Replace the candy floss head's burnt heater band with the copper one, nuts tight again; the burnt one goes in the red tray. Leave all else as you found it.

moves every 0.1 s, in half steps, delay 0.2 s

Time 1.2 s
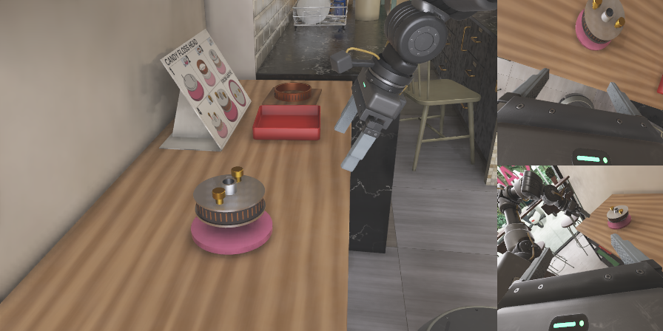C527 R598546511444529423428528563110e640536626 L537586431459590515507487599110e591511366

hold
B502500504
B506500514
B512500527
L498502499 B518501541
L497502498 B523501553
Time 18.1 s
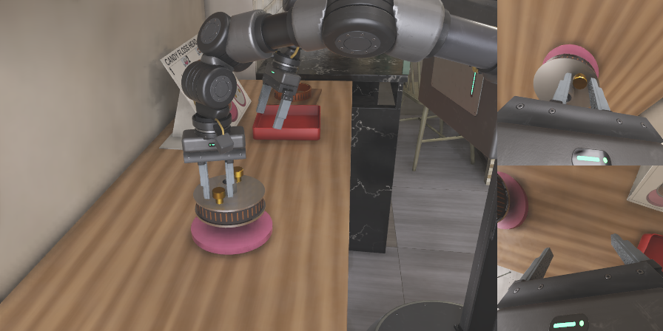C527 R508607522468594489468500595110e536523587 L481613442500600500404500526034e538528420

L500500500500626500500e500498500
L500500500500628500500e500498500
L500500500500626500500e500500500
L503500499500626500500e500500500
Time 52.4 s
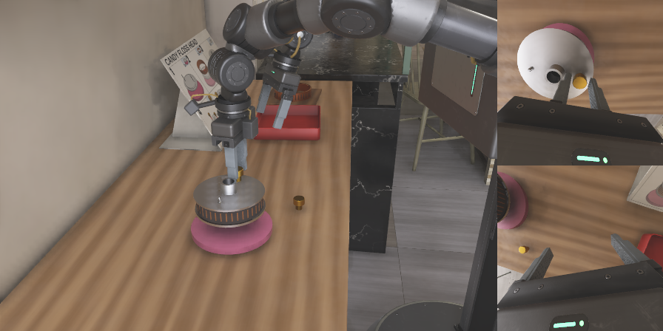C527 R508607522468594489468500595110e536522587 L489613463500600500569500573033e540523429

L500498500500626500500e501498498
L502500501500624500500e499502497
L501500498500624500500e499502497
L501500498500626500500
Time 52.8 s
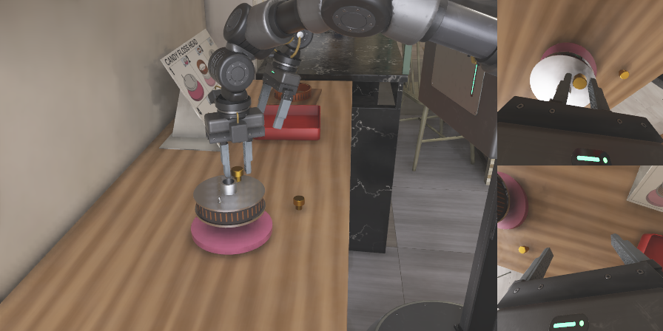C527 R508607522468594489468500595110e536522587 L489613463500600500600500503033e540523429

L500498500500624500500
L502500501500598500467
L500498500500550500500
hold
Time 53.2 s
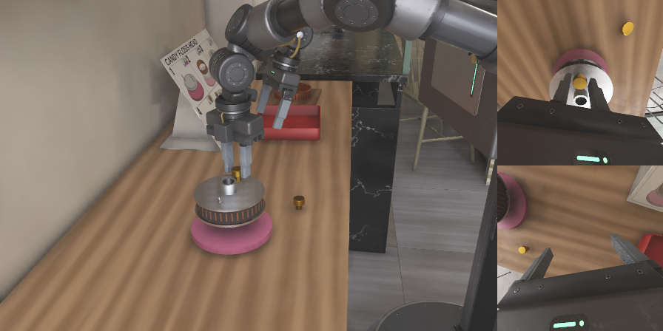C527 R508607522468594489468500595110e536523587 L489613463500600500569500428033e541520431

hold
hold
hold
L500500500500472500500
L500500500500426500500
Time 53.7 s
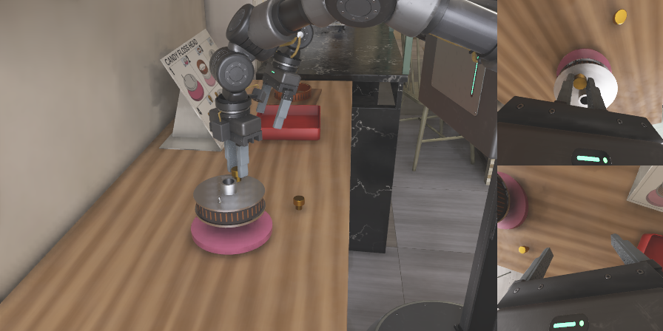C527 R508607522468594489468500595110e536523587 L490613463500600500564500423025e542519431

L500500500500390500500
L500500500500378500500
L501500498500376500500
L501500498500376500500
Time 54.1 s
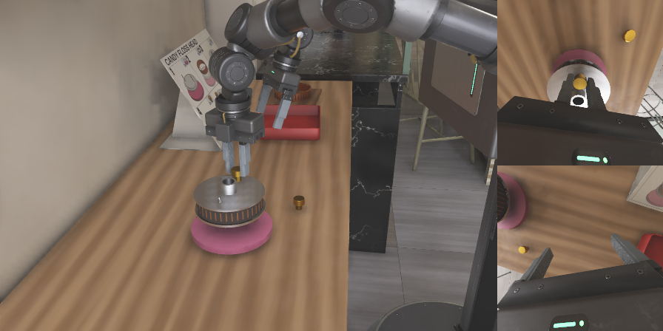C527 R507607522468594489468500595110e536523587 L489613463500600500595500470025e540523429

L501500498500372500500
L501500498500372500500e494520491
L503500499500374500500e498508496
L503500499500376500500e501500498
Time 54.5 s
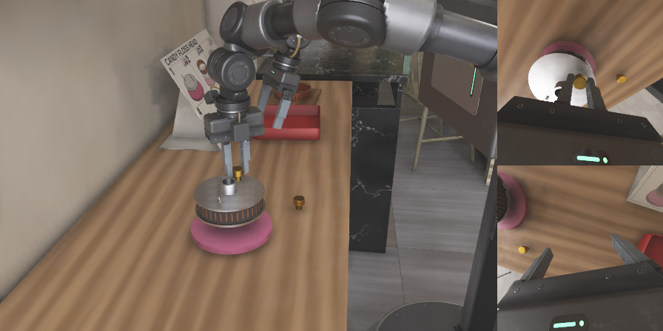C527 R507607522468594489468500595110e536522587 L489613463500600500583500556025e538529427

L503500499500378500500e501498498
L503500499500376500500e501498498
L503500499500376500500e501500498
L504500500500374500500e501500498
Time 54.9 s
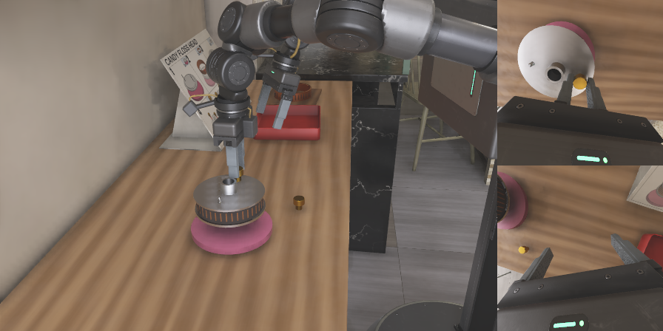C527 R507607522468594489468500595110e536522587 L489613463500600500509500600025e538529427

L503500502500376500500e501498498
L503500502500376500500e499500502
L503500502500376500500e500500500
L503500502500374500500e501498498
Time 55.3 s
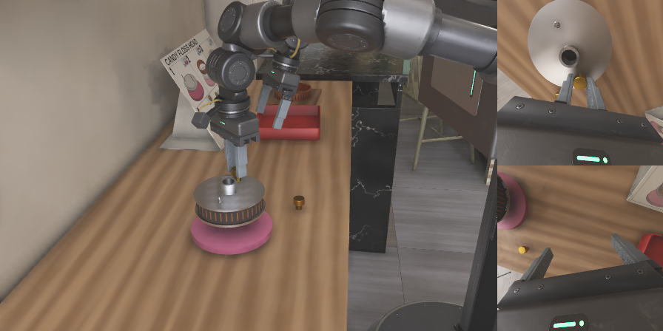C527 R507607522468594489468500595110e536522587 L489613463500600500420500560025e538529427

L503500502500374500500e500498500
L502500501500376500500e500502500
L501500503500376500500e501500503
L501500503500376500500e502498501
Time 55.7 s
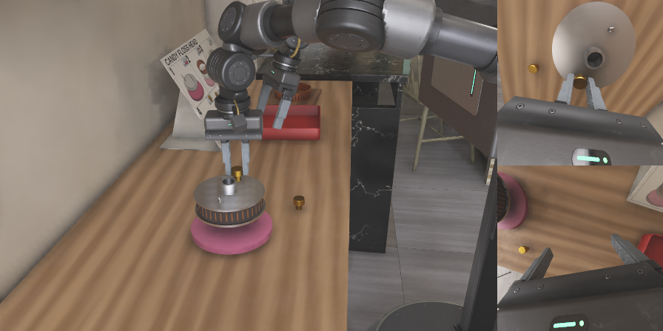C527 R507607522468594489468500595110e536523587 L489613463500600500401500485025e538529426

L501500503500374500500e500500500
L501500503500374500500e500502500
L499500502500402500500
L499500502500450500500e500500500
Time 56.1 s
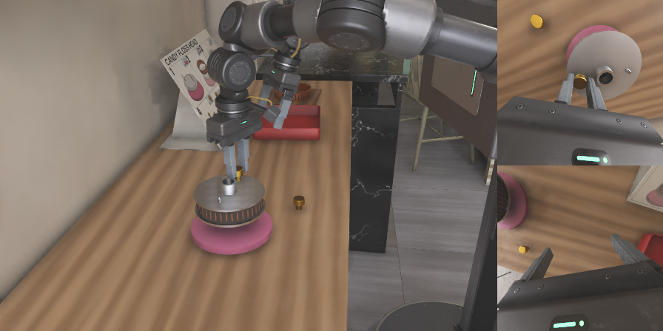C527 R508607522468594489468500595110e536523587 L490613463500600500450500413025e538529427

L500500500500486500500
hold
hold
L499500502500500500514
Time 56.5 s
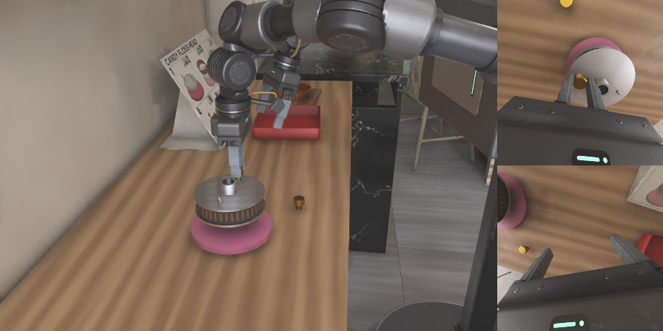C527 R508607522468594489468500595110e536522587 L490613463500600500481500402025e538529426

L499500502500500500509
hold
hold
L500500500500508500500
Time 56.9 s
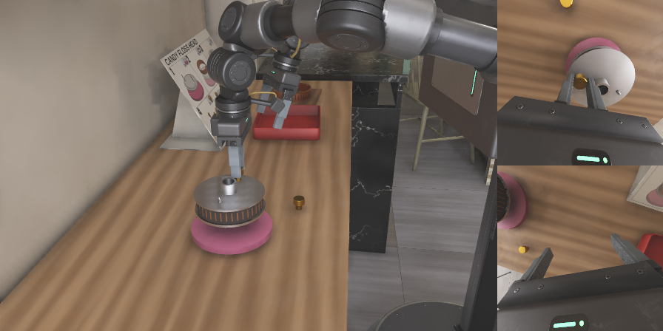C527 R508607522468594489468500595110e536522587 L489613463500600500481500402034e538529427

L501500498500550500500
L501500498500596500500
L501500498500622500500e511472509
L502498501500624500500
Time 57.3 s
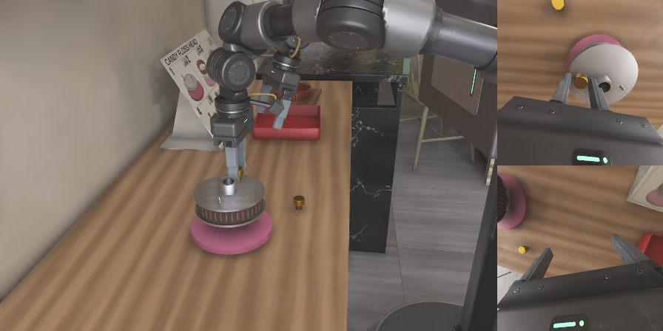C527 R508607522468594489468500595110e536522587 L489613463500600500449500414034e538527427

L502498501500626500500
L500500500500624500500e503494502
L498500499502624501500e499500497
L499500497500624500500e499502497
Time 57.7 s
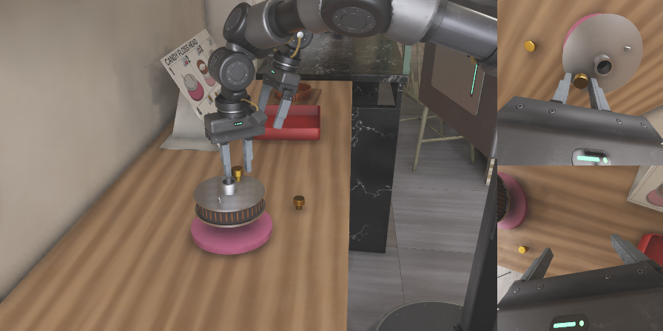C527 R508607522468594489468500595110e536522587 L490613463500600500401500486034e540523429

L501498498500626500500e500500500
L502500501500626500500e500500500
L501500503502626501500e500500496
L500500500500626500500e502498501
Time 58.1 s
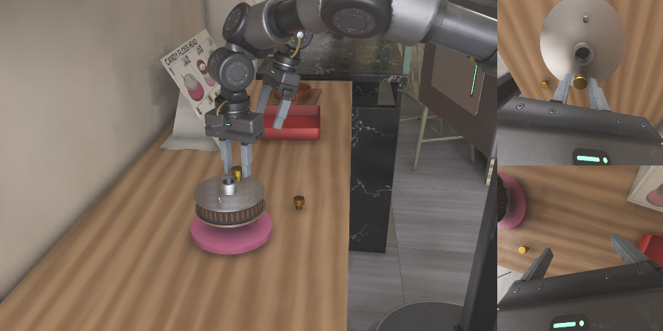C527 R508607522468594489468500595110e536522587 L490613463501600500427500568034e540523429

L500500500499624502500e502498501
L500498500499626502500e500498500
L500500500500626500500e500500500
L500500500500626500500e500500500
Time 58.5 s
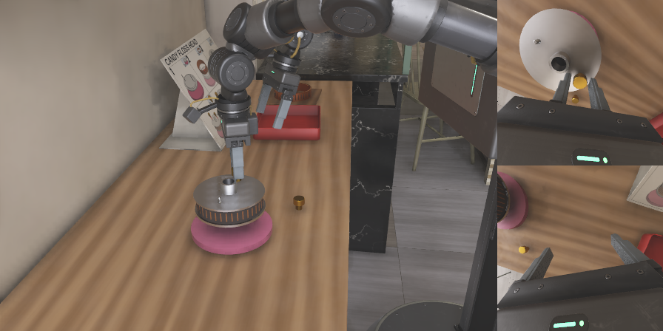C527 R508607522468594489468500595110e536522587 L490613463500600500508500600034e540523429

L500500500500626500500e499502497
L500498500500626500500e501500498
L500500500500624500500e500500500
L500500500500624500500e501498503
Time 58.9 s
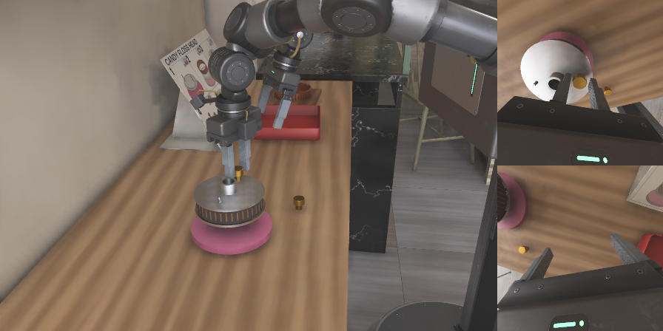C527 R508607522468594489468500595110e536522587 L489613463500600500589500545034e540523429

L500500500500624500500e500500500
L501500498500626500500e500500500
L501500498500626500500
L500500500500618500467
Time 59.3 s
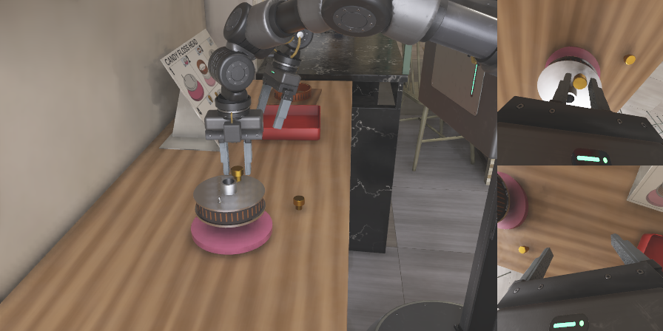C527 R508607522468594489468500595110e536523587 L489613463500600500595500470034e540523429

L502500501500576500500
L502498501500530500500
hold
L500498500500492500500
